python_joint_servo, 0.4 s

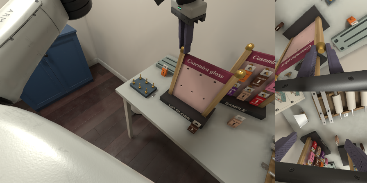R joints 106 72 -81 76 99 -97 -39, 509 -479 329, 28 19 -94, -70 71 -7, 128. L joints 109 15 -100 54 110 -82 -9, 629 83 304, 18 -19 -97, 73 68 0, 25. Torso joints 391. Base. Head 28 49. Camera 139 37 557, 58 31 -75, 47 -88 0
right.servo_j([1.843, 1.250, -1.416, 1.321, 1.725, -1.685, -0.676])
right.gripper.move(0.128)
left.servo_j([1.902, 0.260, -1.741, 0.940, 1.918, -1.434, -0.151])
left.gripper.move(0.025)
torso.move(0.391)
base.move(0.000, 0.000, 0.000)
head.move(0.488, 0.854)

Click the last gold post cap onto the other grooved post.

right.servo_j([1.841, 1.242, -1.417, 1.310, 1.723, -1.684, -0.679])
left.servo_j([1.869, 0.267, -1.745, 0.951, 1.900, -1.408, -0.152])
left.gripper.move(0.000)
